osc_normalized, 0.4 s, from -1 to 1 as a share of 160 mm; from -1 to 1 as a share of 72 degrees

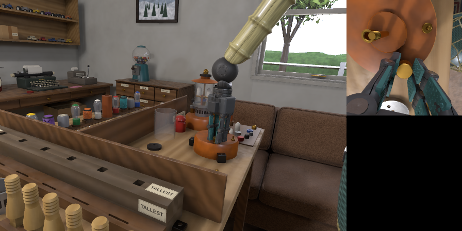R 562 20 78, 0 1 -100, -99 16 0, 25. Camera 171 701 358, 64 -72 -27, -74 -68 5

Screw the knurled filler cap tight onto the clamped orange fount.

[-0.002, 0.004, 0.000, 0.000, 0.000, 0.000, 0.36]
